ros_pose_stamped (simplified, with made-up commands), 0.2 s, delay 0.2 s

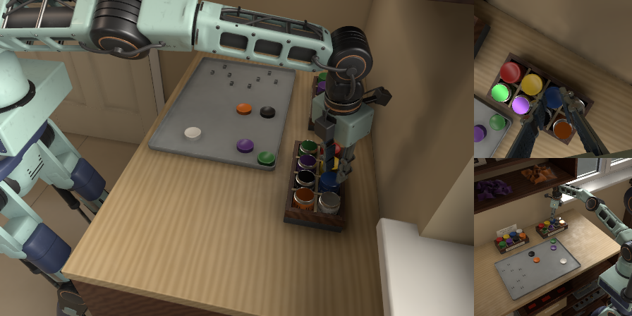R 773 -28 103, 15 12 -98, 65 -76 1, 28. Base. Camera 613 -589 637, -7 72 -69, 99 12 3
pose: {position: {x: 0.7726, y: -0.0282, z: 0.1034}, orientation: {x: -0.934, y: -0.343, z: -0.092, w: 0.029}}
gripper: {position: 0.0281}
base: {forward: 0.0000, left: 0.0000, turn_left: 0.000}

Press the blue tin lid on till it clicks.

pose: {position: {x: 0.7753, y: -0.0257, z: 0.1023}, orientation: {x: -0.934, y: -0.342, z: -0.098, w: 0.030}}
gripper: {position: 0.0203}
base: {forward: 0.0001, left: 0.0000, turn_left: 0.000}
